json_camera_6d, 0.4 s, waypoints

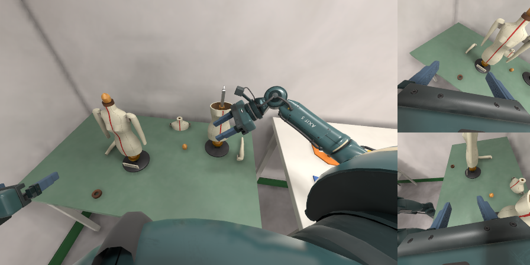R 70 -8 561, -78 46 42, -5 -72 69, 60. L -441 130 400, -22 -16 96, 96 -20 19, 110. Base. Head -21 45. Camera 1401, 0 -71 -71
{"right": {"position": [0.070, -0.008, 0.561], "rotation": [-0.618, -0.521, -0.588, -0.052, -0.720, 0.692], "gripper": 0.060}, "left": {"position": [-0.441, 0.130, 0.400], "rotation": [-0.163, -0.967, -0.197, 0.962, -0.200, 0.185], "gripper": 0.110}, "base": [0.000, 0.000, 0.000], "head": [-0.366, 0.784]}

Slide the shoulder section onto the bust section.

{"right": {"position": [0.053, 0.007, 0.560], "rotation": [-0.639, -0.519, -0.568, -0.052, -0.707, 0.706], "gripper": 0.060}, "left": {"position": [-0.441, 0.130, 0.400], "rotation": [-0.163, -0.967, -0.197, 0.962, -0.200, 0.185], "gripper": 0.110}, "base": [0.000, 0.000, 0.000], "head": [-0.357, 0.775]}
